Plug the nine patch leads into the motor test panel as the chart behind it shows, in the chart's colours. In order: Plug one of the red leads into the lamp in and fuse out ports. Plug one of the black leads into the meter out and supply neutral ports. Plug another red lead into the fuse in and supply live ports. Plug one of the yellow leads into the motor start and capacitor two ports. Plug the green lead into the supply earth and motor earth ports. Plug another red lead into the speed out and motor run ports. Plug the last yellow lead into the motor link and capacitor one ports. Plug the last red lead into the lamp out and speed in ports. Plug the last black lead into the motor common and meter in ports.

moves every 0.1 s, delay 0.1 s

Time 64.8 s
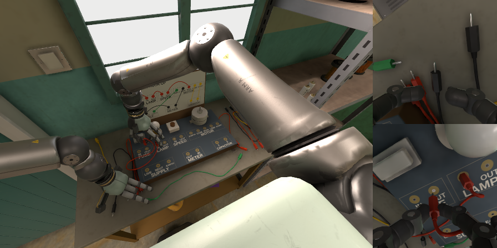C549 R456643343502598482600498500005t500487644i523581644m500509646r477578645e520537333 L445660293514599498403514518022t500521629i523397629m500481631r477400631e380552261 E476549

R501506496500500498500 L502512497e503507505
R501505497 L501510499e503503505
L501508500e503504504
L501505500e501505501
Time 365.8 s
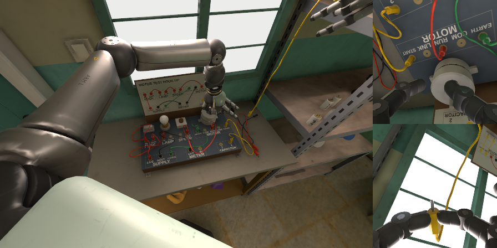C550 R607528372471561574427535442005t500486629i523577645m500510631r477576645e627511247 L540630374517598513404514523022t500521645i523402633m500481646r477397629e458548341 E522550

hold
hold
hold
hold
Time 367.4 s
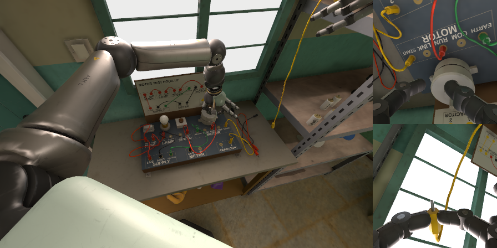C550 R607528372471561574427535442005t500486629i523577645m500510631r477576645e627511247 L540630374517598513404514523022t500521645i523402633m500481646r477397629e458548341 E522550

hold
hold
hold
hold
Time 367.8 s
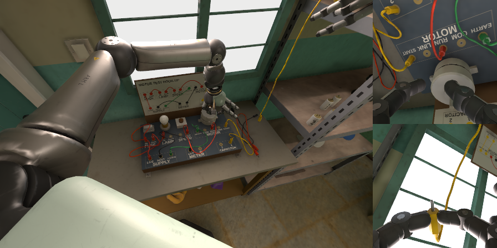C550 R607528372471561574427535442005t500486629i523577645m500510631r477576645e627511247 L540630374517598513404514523022t500521645i523402633m500481646r477397629e458548341 E522550

hold
R502508492500505500500
R506519484500510500500 L499499499501501500500
R512526478500511500500 L500496498503508500500e501489499
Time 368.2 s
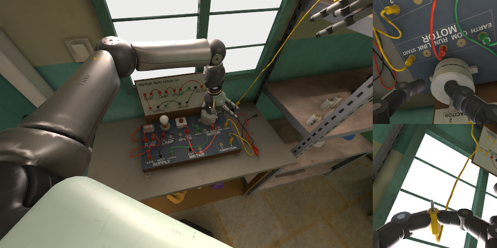C550 R607529371473561574425535444005t500486629i523577645m500510631r477576645e628512245 L540630374517598513404514523022t500521645i523402633m500481646r477397629e459548341 E522550

R516528476500511501500 L500492497505515501500e499485499
R518529474500511501500 L499490498506517501500e497488499
R519529472500512500500 L499491498506518501500e496491499
R516525470500512500500t500507496i500501500m500486490r500501500 L498490497506518501500
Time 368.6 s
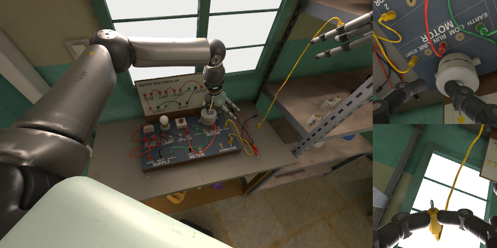C550 R615544360487561578416535459005t500486629i523577645m500510631r477576645e639523231 L540628374519597516411510544022t500521645i523402633m500481646r477397629e456542341 E522550

R511518468500510500500 L499488497506518501500
R509512465499506500500 L499487496507518501500
R508505464 L499487495507517501500
R507503463 L499486494507518502500
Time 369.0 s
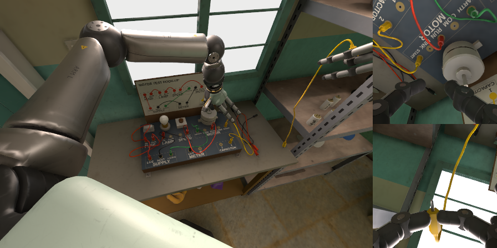C550 R621551348497561579411535470005t500486629i523578645m500510631r477577645e642527222 L540623373522596520423504564022t500521645i523402633m500481646r477397629e454539340 E522550

R507501463500500500500 L500485494507518502500
R507500464t500508496m500485490 L501485492507517502500
R506500465499499500500t500507496m500486491 L501484491507517502500
R506500472497493499500 L501484490507517502500
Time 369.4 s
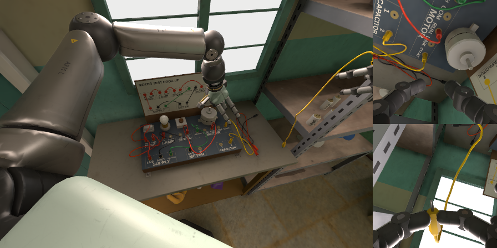C550 R625552333497561579411535470005t500486629i523578645m500510631r477577645e645533208 L541617370525594524443494582022t500521645i523402633m500481646r477397629e451535340 E522550

R504500479495486499500 L501485488507517503500
R493504487495483500500t500509495m500484489 L502487486507518503500
R480510494495483500500t500511494m500482487e500497502 L503489484507517503500
R468517501495483500500t500510494i500499500 L503490483508517503500
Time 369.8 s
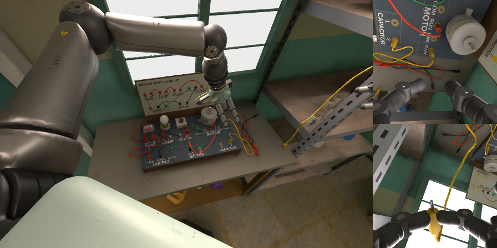C550 R625554323482566573419533451005t500486629i523578645m500510631r477577645e645536202 L542611365528592527470482594022t500521645i523402633m500481646r477397629e450529339 E522550

R461519505496483500500t500507496m500487491r500499500 L502492482508517503500
R456522504496483501500 L502493481508517503500
R456522501497483501500 L503495480508517504500
R456523498498482501500i500501500r500501500 L503497480509517504500
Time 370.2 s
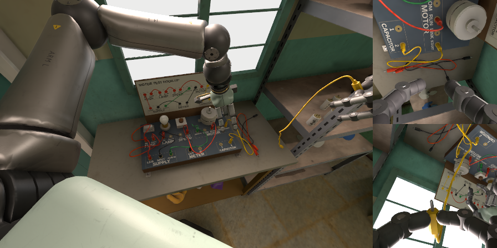C550 R610561324467570564432529433005t500486629i523577645m500510631r477576645e645535207 L544608358530590530492471595022t500521645i523402633m500481646r477397629e450527338 E522550

R457524496498482502500 L503498480509516504500
R457526495499482503500e500502514 L503499480508516504500
R458528496499482503500 L503500481508516504500
R459532497499482503500t500508495m500485490 L503501481509517504500
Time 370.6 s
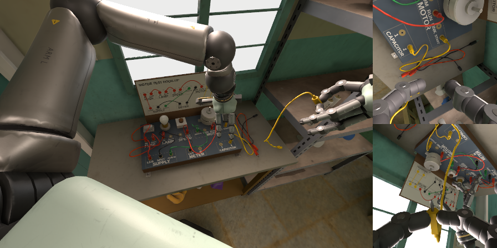C550 R590574323448570549454525415005t500486629i523578645m500510631r477578645e645536215 L546607349533588535520458588022t500521645i523402633m500481646r477397629e453523337 E522550

R462535498500483503500t500508496m500486491 L503501483509516504500
R464538499501483503500t500508495m500485490 L502501484509516505500
R468539501501483504500 L502501484509516505500
R477540507500483505500t500508496m500486491 L503501485509515505500
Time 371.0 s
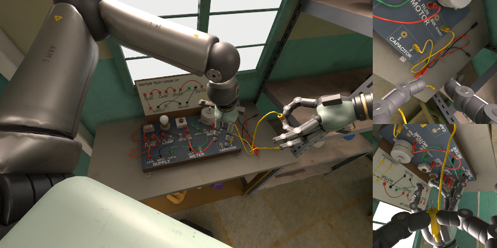C550 R573590322434567533477524406005t500486629i523578645m500510631r477577645e645540225 L548607342536585538544449574022t500521645i523402633m500481646r477397629e456521336 E522550

R487540514501483505500m500487491e492510539 L503502486509515505500e512493496
R491539517502484505500e490510540 L503502488509516506500
R491538517502484506500e486512543 L503502489509516506500
R490536516502484506500e482514545 L503503489510515506500
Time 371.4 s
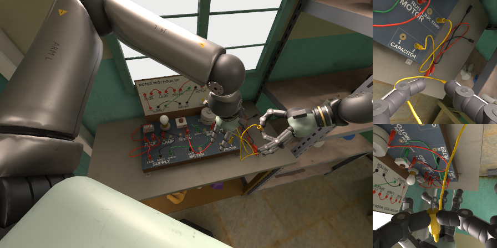C550 R568605327424562518496524403005t500486629i523578645m500510631r477577645e642544237 L550608337538583541561445557022t500521645i523402633m500481646r477397629e460519334 E522550

R490531516502485506500 L502504491510515505500
R489527515502485507500 L503504493510515505500
R489523514503485507500 L503505496510515506500
R488520513503485507500 L502505498510515507500
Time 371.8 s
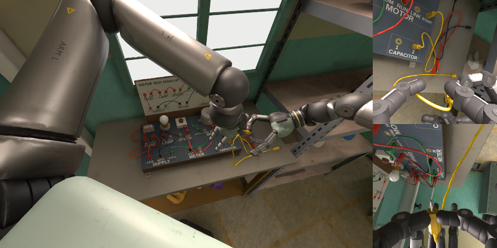C550 R564619333415553500517527405005t500486629i523578645m500510631r477577645e634550256 L552610333540580544576444532022t500521645i523402633m500481646r477397629e465518333 E522550

R489516511502486507500 L501505500509513506500
R492509506501491505500 L501502499506508503500
L499500499
hold
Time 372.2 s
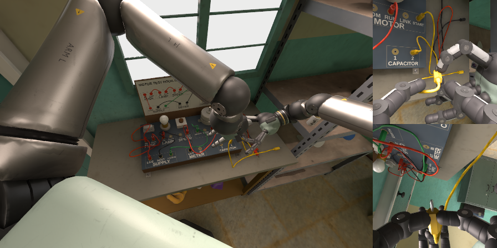C550 R560626338412545485532533411005t500486629i523578645m500510631r477577645e623555270 L553612333542578547585448510022t500521645i523402633m500481646r477397629e468518332 E522550

L499499498500500500500
hold
hold
hold
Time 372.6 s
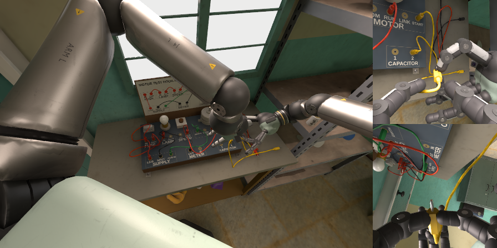C550 R560626338412545485532533411005t500486629i523578645m500510631r477577645e623555271 L553612333542578547585448510022t500521645i523402633m500481646r477397629e468518333 E522550

R498499500 L499499500
hold
R499499499
hold
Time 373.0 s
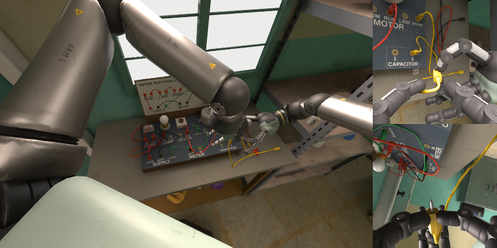C550 R560626338412545485532533411005t500486629i523578645m500510631r477577645e623555271 L553612333542578547585448510022t500521645i523402633m500481646r477397629e468518332 E522550

L499499500
hold
hold
hold
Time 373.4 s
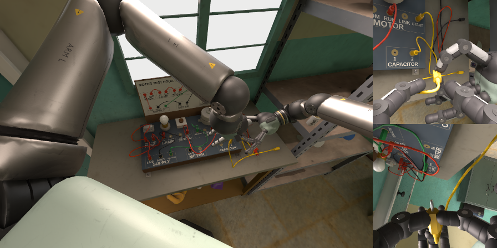C550 R560626338412545485532533411005t500486629i523578645m500510631r477577645e623555271 L553612334542578547585448510022t500521645i523402633m500481646r477397629e468518332 E522550

hold
hold
L500500499
L504504504495500503500
L509508508490501505500
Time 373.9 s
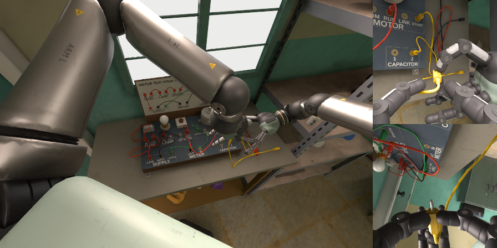C550 R560626338412545485532533411005t500486629i523578645m500510631r477577645e623555271 L554613334541580545586450511022t500521645i523402633m500481646r477397629e468519333 E522550

L511512507492501504500
L509516502
L507514499
L505509499
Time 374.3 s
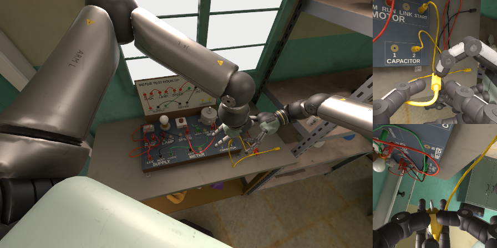C550 R560626338412545485532533411005t500486629i523578645m500510631r477577645e623555270 L557619336538584538588454514022t500521645i523402633m500481646r477397629e469523334 E522550

L502504499
hold
hold
Lt500499500m500501500
Lt500495500m500505500
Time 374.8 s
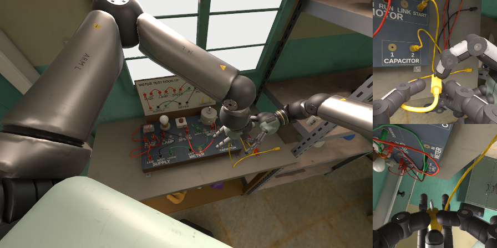C550 R560626338412545485532533411005t500486629i523578645m500510631r477577645e623555271 L559621336538584539588454514022t500521645i523402633m500481646r477397629e471525334 E522550

hold
Lt500495500m500505500
Lt500495500m500505500
Lt500495500m500505500
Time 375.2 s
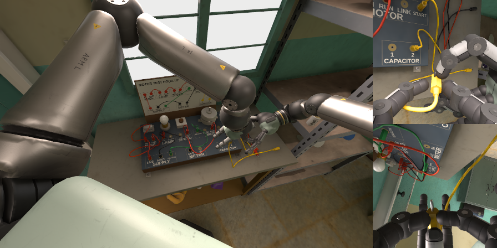C550 R560626338412545485532533411005t500486629i523578645m500510631r477577645e623555271 L559621336538584539588454514013t500517645i523402633m500486647r477397629e471525334 E522550

Lt500501500m500505500
Lt500495498m500507497
L499500499t500484493i500498498m500523488r500503502
Lt500474486i500501501m500535477r500506505
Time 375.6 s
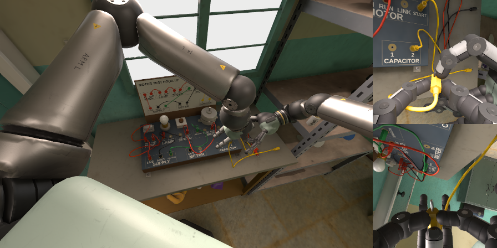C550 R560626338412545485532533411005t500486629i523578645m500510631r477577645e623555271 L559621336538584539588454514007t500515645i523402634m500490646r477398630e471525334 E522550

Lt500471484i500504503m500539473r500506505
Li500505504r500506505
Lt500473485i500505504r500506505
Li500505503r500507505
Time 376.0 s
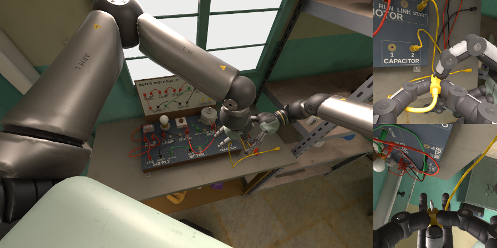C550 R560626338412545485532533411005t500486629i523578645m500510631r477577645e623555271 L559621336538584539588454514005t500513644i523407637m500490646r477405635e471525334 E522550

Li500503502r500507505
Li500503502r500504503
Li500504503r500503502
hold
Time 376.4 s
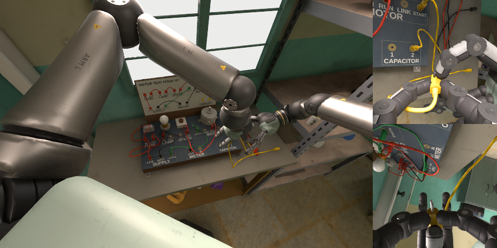C550 R560626338412545485532533411005t500486629i523578645m500510631r477577645e623555271 L559621336538584539588454514005t500513644i523411640m500490646r477411640e471525334 E522550

L499498498i500501500r500500499
Li500498499r500500499
Rt500509494m500486491 Lr500502501
Rt500511493m500484489 Lr500506503
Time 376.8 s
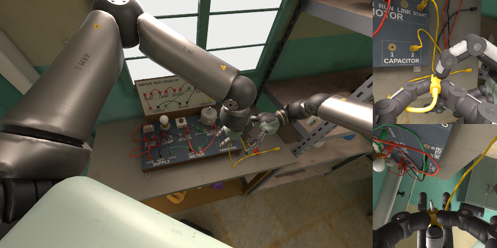C550 R560626338412545485532533411005t500486629i523578645m500510631r477577645e623554271 L559621336538584539588454514005t500513644i523415642m500490646r477413640e471525334 E522550

Rt500512492m500481487 Lr500507504
Rt500506496m500490494
Rt500499500m500499500 Lr500504502
Rm500501500
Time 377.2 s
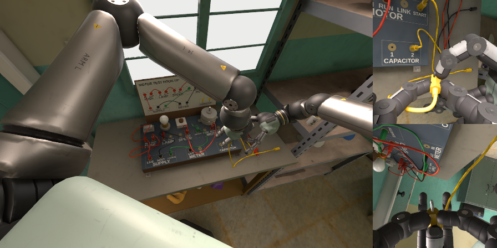C550 R560626338412545485532533411005t500486629i523578645m500510631r477577645e623554270 L559621336538584539588454514005t500513644i523413641m500490646r477419644e471525334 E522550

Rt500499500
Rt500499500m500501500
Rt500498500m500501500
Rt500495500i500502499m500506500r500502499
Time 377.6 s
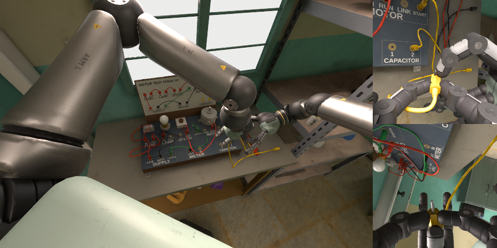C550 R560626338412545485532533411008t500485629i523578645m500511631r477577645e623554271 L559621336538584539588454514005t500513644i523413641m500490646r477421645e471525334 E522550

Rt500493500i500513493m500510499r500513493
Rt500495500i500517490m500508500r500519489
Ri500516490m500504500r500519488
Ri500513491r500512491
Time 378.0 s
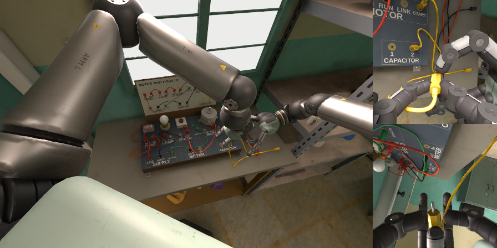C550 R560626338412545485532533411022t500479629i523590639m500519631r477592638e623555271 L559621336538584539588454514005t500513644i523413641m500490646r477421645e471525334 E522550

Ri500509493m500499500r500507494
Ri500506495r500504496
Rr500503497
Rt500501500i500503497
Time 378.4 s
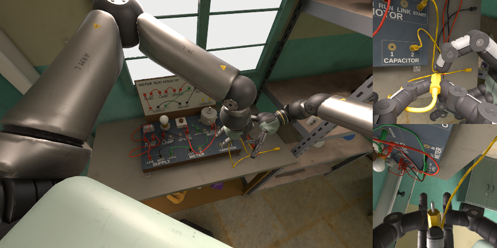C550 R560626338412545485532533411022t500479629i523600632m500519631r477601630e623555271 L559621336538584539588454514005t500513644i523413641m500490646r477421645e471525334 E522550

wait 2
Ri500504497r500501500
hold
Ri500502498
hold
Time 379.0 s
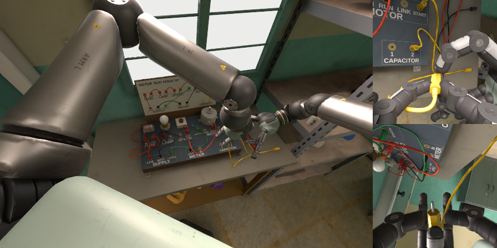C550 R560626338412545485532533411021t500479629i523602629m500519631r477603629e623555271 L559621336538584539588454514005t500513644i523413641m500490646r477421645e471525334 E522550

hold
R509501502 L496493496
R518504506500500499500 L493487493
R521506507500501492500 L492484492e493488497
R521506506500501485500 L492486493e494489497
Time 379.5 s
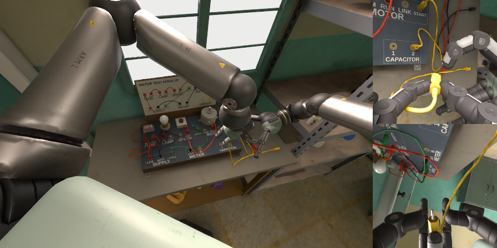C550 R565628340413546485532532411021t500479629i523602629m500519631r477603629e621553272 L557617334538584539588454514005t500513644i523413641m500490646r477421645e469522333 E522550

R524506505500501482500 L495491496
R527508505499502482500
R530509505499502482500
R532510504500502481500
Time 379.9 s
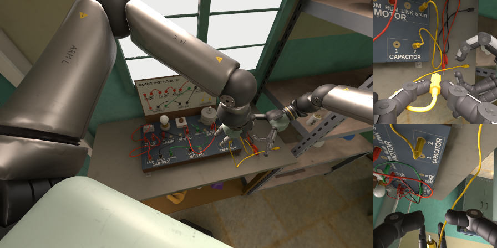C550 R575631342425564486537524410021t500479629i523602629m500519631r477603629e618546275 L556614333538584539588454514005t500513644i523413641m500490646r477421645e469520333 E522550

R532511503500502481500 L499499499
R531511502500503481500e488495509
R530510502501503482500e490499507
R530511501501503482500e490503507
